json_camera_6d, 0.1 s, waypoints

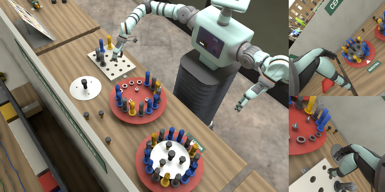R -170 -248 1570, -4 60 80, -62 62 -49, 36, tips 12 15 104, 20 64 106, 5 63 106. L 435 30 1036, -5 59 80, 78 -48 40, 81, tips 13 10 103, 18 -89 104, 3 -90 105. Base. Camera 1291, 4 -59 -80
{"right": {"position": [-0.170, -0.248, 1.570], "rotation": [0.784, 0.514, -0.347, -0.619, 0.617, -0.486], "gripper": 0.036, "thumb": [0.012, 0.015, 0.104], "index": [0.020, 0.064, 0.106], "middle": [0.005, 0.063, 0.106]}, "left": {"position": [0.435, 0.030, 1.036], "rotation": [-0.629, -0.642, 0.439, 0.776, -0.484, 0.404], "gripper": 0.081, "thumb": [0.013, 0.010, 0.103], "index": [0.018, -0.089, 0.104], "middle": [0.003, -0.090, 0.105]}, "base": [0.000, 0.000, 0.000]}

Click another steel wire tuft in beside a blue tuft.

{"right": {"position": [-0.234, -0.280, 1.598], "rotation": [0.646, 0.632, -0.429, -0.762, 0.500, -0.411], "gripper": 0.037, "thumb": [0.012, 0.015, 0.104], "index": [0.020, 0.063, 0.106], "middle": [0.005, 0.063, 0.106]}, "left": {"position": [0.435, 0.031, 1.036], "rotation": [-0.629, -0.643, 0.437, 0.776, -0.486, 0.401], "gripper": 0.081, "thumb": [0.013, 0.010, 0.103], "index": [0.018, -0.089, 0.104], "middle": [0.003, -0.090, 0.105]}, "base": [0.000, 0.001, 0.000]}
